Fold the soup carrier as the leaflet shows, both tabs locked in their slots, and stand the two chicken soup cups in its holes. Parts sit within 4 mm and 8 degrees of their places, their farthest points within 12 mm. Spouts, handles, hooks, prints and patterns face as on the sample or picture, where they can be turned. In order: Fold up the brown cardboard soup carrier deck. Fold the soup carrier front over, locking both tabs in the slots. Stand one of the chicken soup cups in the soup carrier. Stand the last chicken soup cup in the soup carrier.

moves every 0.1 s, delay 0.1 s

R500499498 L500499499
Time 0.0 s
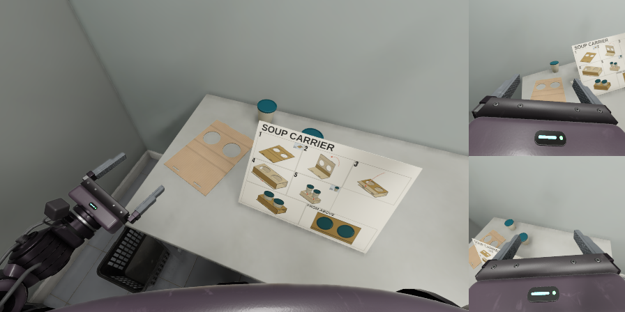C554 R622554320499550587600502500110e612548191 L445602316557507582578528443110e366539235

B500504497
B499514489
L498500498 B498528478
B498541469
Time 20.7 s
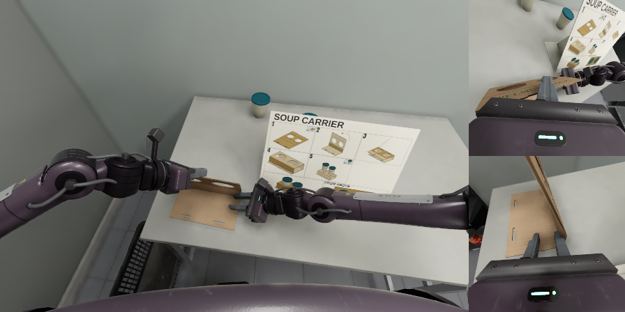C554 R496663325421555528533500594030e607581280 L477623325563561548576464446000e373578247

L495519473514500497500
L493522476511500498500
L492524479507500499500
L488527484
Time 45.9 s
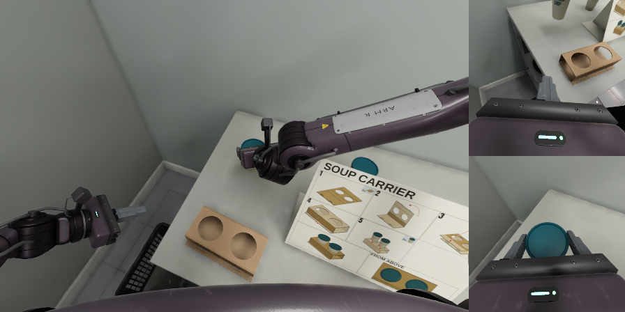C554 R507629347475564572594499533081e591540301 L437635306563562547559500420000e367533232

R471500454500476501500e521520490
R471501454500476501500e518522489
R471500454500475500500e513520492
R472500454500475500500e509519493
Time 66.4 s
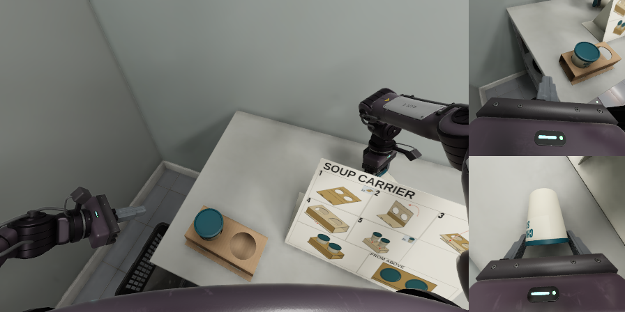C554 R621660340524591467419500442081e592558301 L437635306563562547559500420000e367532232

hold
R498497499503498502500
R495494501506495505500
R492489504511492509500
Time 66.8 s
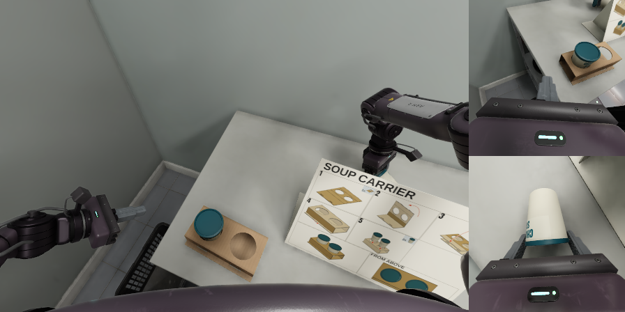C554 R619658341521594474422500437081e597554297 L437635306563562547559500420000e367532232

R488486506514489512500
R486484507515488514500e536489464
R485484508515488515500e531495465
R486485509514488516500
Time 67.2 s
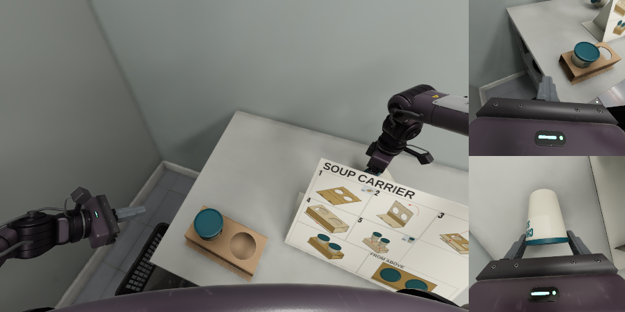C554 R613654344505600496433501426081e613549281 L437636306563562547559500420000e367533232

R485488508513488517500
R484490507512488517500
R484489507511488517500
R485490507510487518500
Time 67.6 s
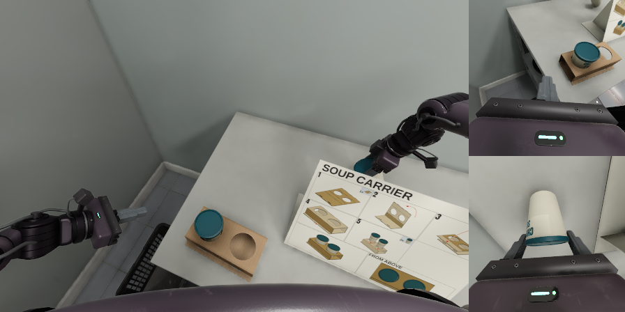C554 R606649349474596515451500413081e620550271 L437637306563562547559500420000e367535233

R485492506510487519500
R485493505509488519500
R484494505508488520500
R484495505507488520500
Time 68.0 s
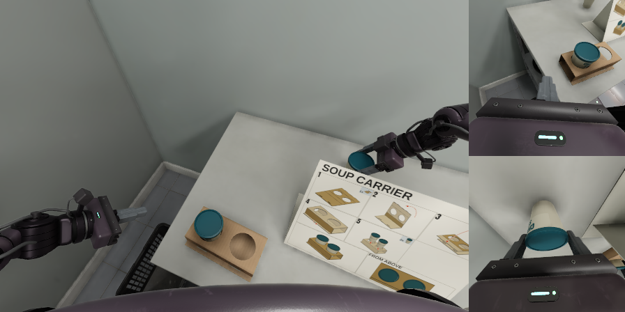C554 R600647352448583519466500406080e620553271 L436637306563562547559500420000e366534233

R485496505506488520500
R485497505505488520500e485517524
R485498504504489519500
R488497502502491515500
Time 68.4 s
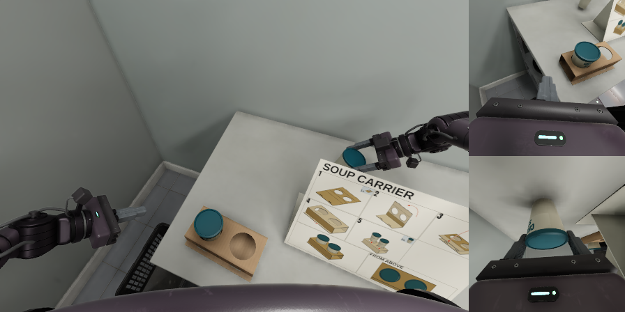C554 R593645354421560512486500401080e614558280 L436635306563562547559500420000e367532232

R492498500501494510500
R496501498501498505500
R498502498
R500503498500500500500
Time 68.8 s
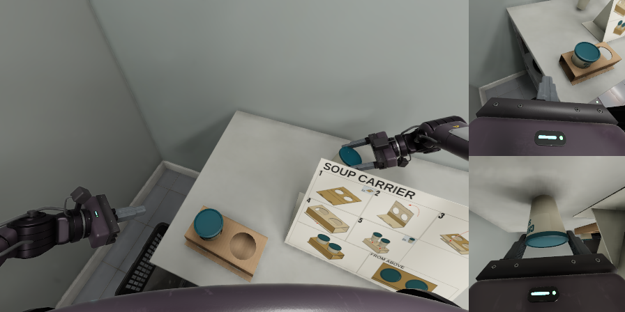C554 R592645355416554510489501401080e611562283 L437635306563562547559500420000e367532232

hold
hold
R496502499499500494500
R491502499499500488500
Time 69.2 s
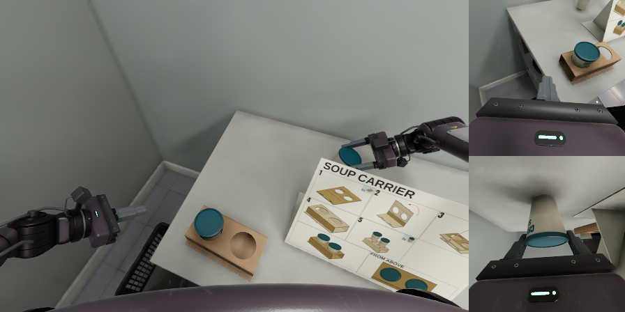C554 R590645355419559509490501401080e610561284 L437635306563562547559500420000e367533232

R490502498499501486500
R491501498499500486500
R493500499499500490500
R495500499500500494500
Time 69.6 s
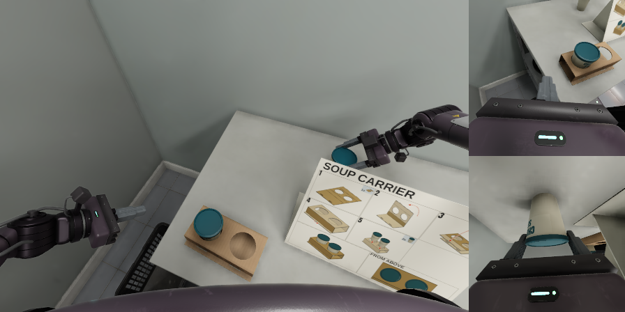C554 R587647355431571508490501401080e613554282 L437635306563562547559500420000e367532232

R498499499500500497500
hold
R500499499
hold
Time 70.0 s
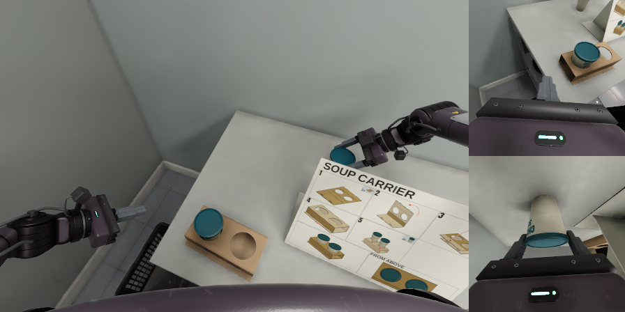C554 R587647355432573508490501401080e613554281 L437635306563562547559500420000e367532232

hold
hold
R499499499
R499500500
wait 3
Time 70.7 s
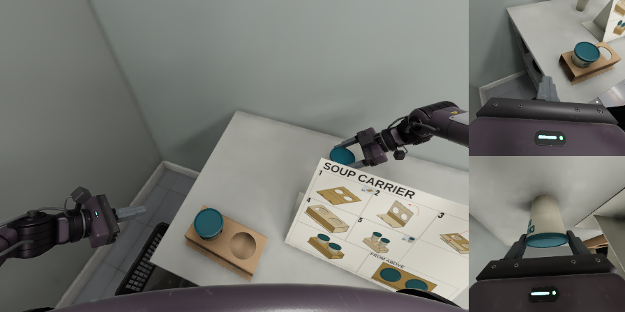C554 R586647355432573508490501401080e613554282 L437635306563562547559500420000e367532232

R499500499500500500524
hold
hold
hold
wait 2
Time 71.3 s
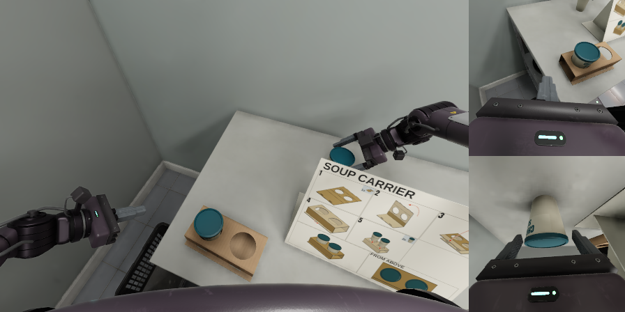C554 R586647355432573508490501401104e613554282 L437635306563562547559500420000e367532232

R500499498500500497500
R501500498499499493500
R501500499498498487500
R501501499498498480500
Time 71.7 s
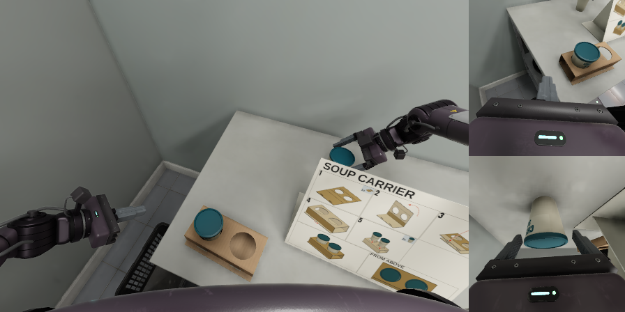C554 R587647355441580506491500400104e612551283 L436635306563562547559500420000e367532232

R502501498499497476500
R503500498499496474500e493490510
R503500499499496474500
R503500498499496474500
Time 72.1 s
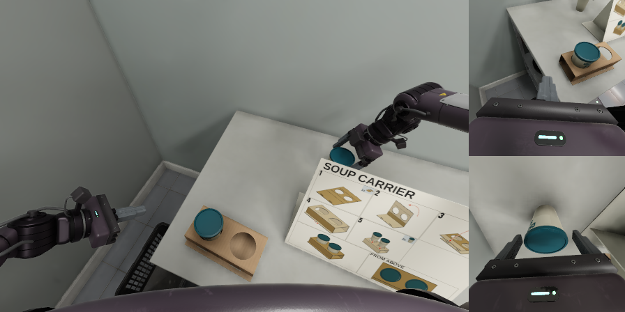C554 R588648355470595502496501400104e610546286 L437635306563562547559500420000e367533232

R504500499499496474500e484496517
R504499499500497474500e483501517
R503499499500497474500
R504498499501496474500
